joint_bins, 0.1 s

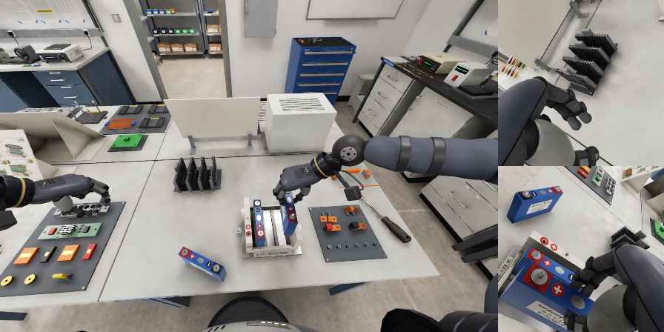R joints 100 59 -115 120 112 -40 -41, 409 -141 205, 0 3 -100, 5 100 3, 21, tips 15 27 124, 24 64 126, 6 64 126, -10 42 56, -22 42 51. L joints 112 105 -113 122 97 -56 -21, 392 399 245, 1 0 -100, -82 58 0, 27, tips 15 -26 125, 24 -68 126, 6 -68 125, -10 -40 66, -22 -39 60. Torso joints 865. Base. Camera 130 -4 675, 67 -4 -74, -5 -100 0

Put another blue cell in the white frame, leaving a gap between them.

124 126 126 126 127 131 123 17 128 128 128 128 128 128 128 128 128 128 128 128 128 128 128 128 128 128 128 128 128 128 72 128 128 128 128 128 128 128 128 128 128 128 128 128 128 128 128 128 128 128
